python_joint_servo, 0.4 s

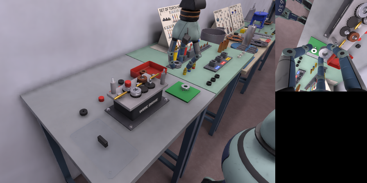R joints 7 0 126 1 47 -7, 339 -46 190, 1 -1 -100, 100 -1 1, 45, tips 0 -35 146, 25 13 154, -25 13 154. Torso joints 292. Base. Camera 68 484 467, 54 -60 -59, -73 -68 3
arm.servo_j([0.129, -0.005, 2.198, 0.011, 0.823, -0.127])
arm.gripper.move(0.045)
arm.move_thumb(0.000, -0.035, 0.146)
arm.move_index(0.025, 0.013, 0.154)
arm.move_middle(-0.025, 0.013, 0.154)
torso.move(0.292)
base.move(0.000, 0.000, 0.000)

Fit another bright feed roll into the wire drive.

arm.servo_j([-0.080, 0.128, 2.074, -0.015, 0.815, 0.096])
arm.gripper.move(0.030)
arm.move_index(0.012, 0.012, 0.151)
arm.move_middle(-0.012, 0.011, 0.151)
